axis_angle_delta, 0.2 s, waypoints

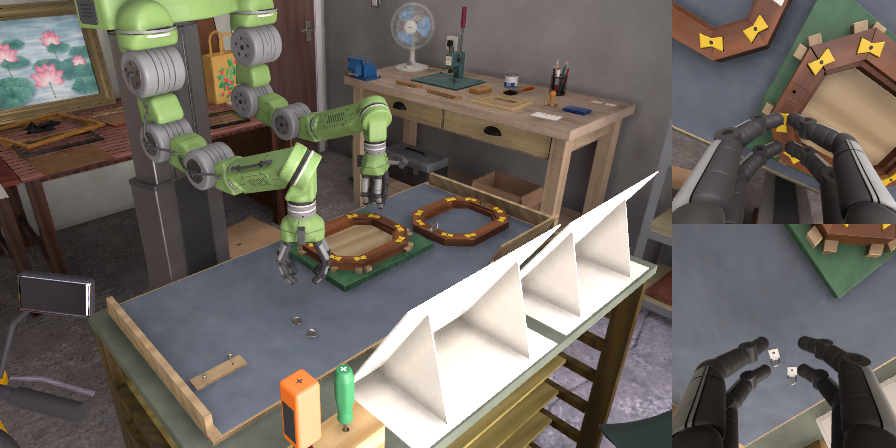R 557 -283 983, 0 0 -100, 86 52 0, 32, tips 19 -24 147, 18 23 146, -18 24 146, -18 -24 147. L 517 133 976, 3 -1 -100, 17 -98 1, 3, tips 19 10 146, 18 -8 145, -18 -9 145, -18 9 145. Base. Camera 1143 -1113 1633, -46 76 -46, 86 51 -2

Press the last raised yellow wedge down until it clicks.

right position: -0.1 -0.1 0.1; rotation: 0.36 -0.90 -0.25 0.1; gripper: 3.2; thumb: 0.0 0.0 0.0; index: 0.0 0.0 0.0; middle: 0.0 0.0 0.0; ring: 0.0 0.0 -0.1
left position: 2.7 -0.7 1.0; rotation: -0.02 0.02 1.00 41.0; gripper: 1.3; thumb: 0.0 0.4 0.0; index: 0.0 -0.6 0.1; middle: 0.0 -0.6 0.1; ring: 0.0 0.5 0.1
base: 0.0 0.0 0.0
